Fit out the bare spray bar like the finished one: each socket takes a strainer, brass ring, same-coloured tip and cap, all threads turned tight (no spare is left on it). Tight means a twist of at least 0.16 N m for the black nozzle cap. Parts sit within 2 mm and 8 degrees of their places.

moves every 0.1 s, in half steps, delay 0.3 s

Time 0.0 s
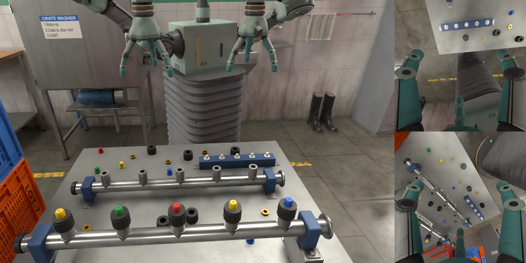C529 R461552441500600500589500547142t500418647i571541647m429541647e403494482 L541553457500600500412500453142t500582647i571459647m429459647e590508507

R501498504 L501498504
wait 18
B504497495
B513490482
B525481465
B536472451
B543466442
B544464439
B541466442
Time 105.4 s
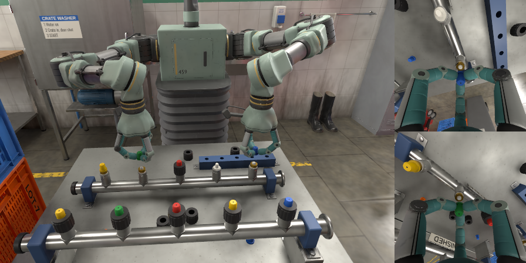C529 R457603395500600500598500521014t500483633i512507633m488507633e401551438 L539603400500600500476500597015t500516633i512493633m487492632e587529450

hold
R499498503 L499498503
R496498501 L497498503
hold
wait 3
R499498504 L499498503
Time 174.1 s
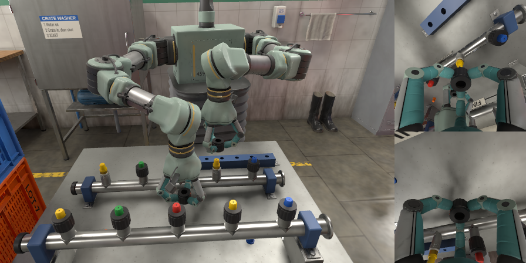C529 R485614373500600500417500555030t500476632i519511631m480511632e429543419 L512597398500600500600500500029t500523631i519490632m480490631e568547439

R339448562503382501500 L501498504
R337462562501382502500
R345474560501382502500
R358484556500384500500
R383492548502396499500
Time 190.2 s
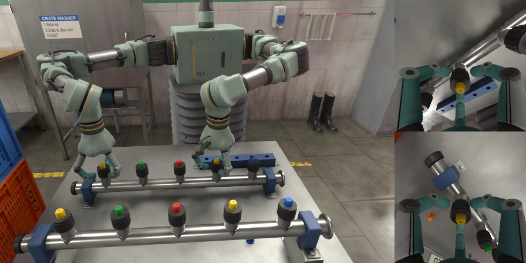C529 R429616393500600501573500568041t500471632i525515633m475514633e385550448 L512616398500600500401500487042t500529633i524486632m475486633e569545439

R501496502500338500500 L501496502498336501500
R501496502500338500500 L503496501498336501500
R501496504500338500500e505480496 L501498504500338500500
R501496504500338500500 L501498504500338500500
R501496504500338500500 L501498504500338500500
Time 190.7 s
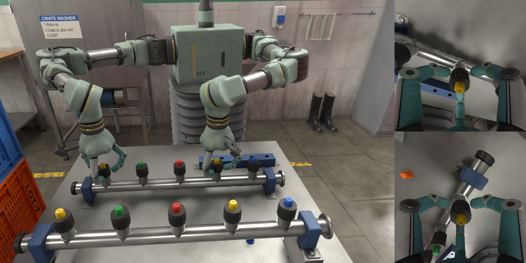C529 R429616393500600500473500596041t500471632i525515633m475514633e386548447 L512616398500600500466500406042t500529633i524486632m475486633e569550439

R501496502500336500500 L501496502500338500500
R501496502500336500500 L501496504500336500500
R501496502500336500500 L501498504500336500500
R501496502499338498500 L501498504500338500500e492538502
R501496504500342500500 L503498503500340500500
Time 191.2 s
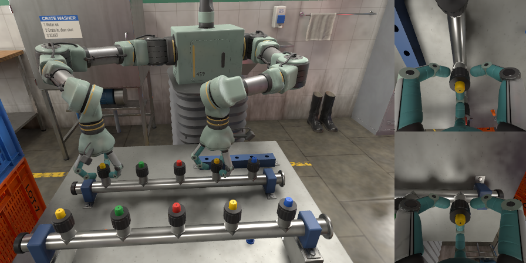C529 R429616393500600500402500521041t500471632i525515633m475514633e386544447 L512616398500600500567500426042t500529633i524486632m475486633e569555439

R501496504500358500500 L501498504500356500500
R501498504500380500500 L501498504500380500500
R503498501500418500500 L501498502500420500500
hold
hold
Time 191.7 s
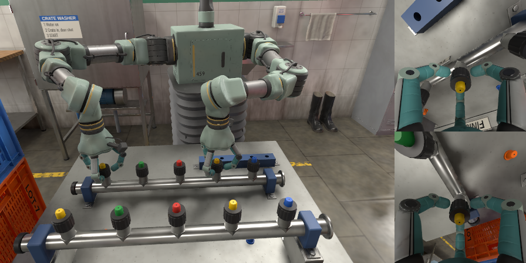C529 R429616393500600500432500427041t500471632i525515633m475514633e386542447 L512616398500600500598500520042t500529633i524486632m475486633e569562439

hold
R501496504
hold
Rt500505501i497498500m504498500 Lt500495500i497502500m504502500
Rt500506501i496497500m505497500 Lt500494500i496503500m504503500
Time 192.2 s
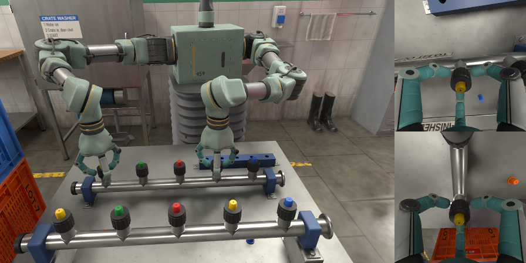C529 R429616393500600500454500411041t500471632i525515633m475514633e386542447 L511616398500600501589500545042t500529633i524486632m475486633e569563439

R501496502500502500500t500505500i496497500 L501496504500502500500m504503500
R501496502500512500500t500504500i496497500m505497500 L503496503500510500500t500501500i496502500m504503500
R501496502500524500500t500498500i496498500m505497500 L501496504500524500500i496502500m504502500
R501496502500548500500t500499499i498499499m502499499 L501498502500548500500i496502500m501500500
R501498504500572500500t500503497i494497496m505497496 L501498504500572500500t500497498i497502498m504502498
R501498504500604500500t500508496i491496494m509494493 L503498503500604500500t500493497i493504495m508504495
